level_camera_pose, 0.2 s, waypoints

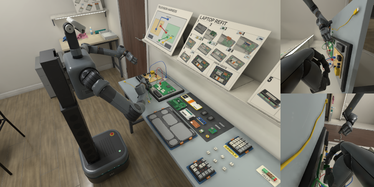R 37 832 1190, 72 47 51, -47 -21 86, 0, tips 14 34 107, 25 56 109, 6 45 63, -14 43 56. L -75 763 1471, 77 63 4, -21 19 96, 0, tips 15 -43 107, 24 -51 109, 6 -44 71, -13 -41 64. Base. Camera 877, -4 62 78, 100 6 0
R509708548572547551453479586000t500500500i500500500m500500500r500500500 L481691618577563504479519596000t500500500i500500500m500500500r500500500 B500500500

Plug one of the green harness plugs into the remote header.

R509709547572547551453479586000t508521488i499480484 L481691618577564504479519596000t504488493i499512492m500500499
